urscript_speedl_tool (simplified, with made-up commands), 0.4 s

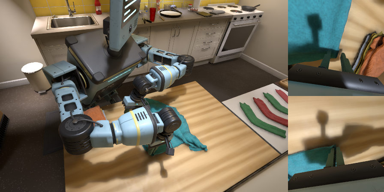R 57 618 303, -25 96 -12, -85 -27 -45, 4. L -63 620 504, -34 93 -16, -82 -37 -43, 30. Base. Camera 648, 3 68 73, 100 -4 0

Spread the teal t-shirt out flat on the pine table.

right: speedl(in_tool([0.000, 0.000, 0.000, 0.00, 0.00, 0.00]), a=5)
right: rq_move(240)
left: speedl(in_tool([0.001, 0.012, -0.058, 0.03, 0.02, -0.04]), a=5)
left: rq_move(184)
set_base([0.000, 0.000, 0.000])
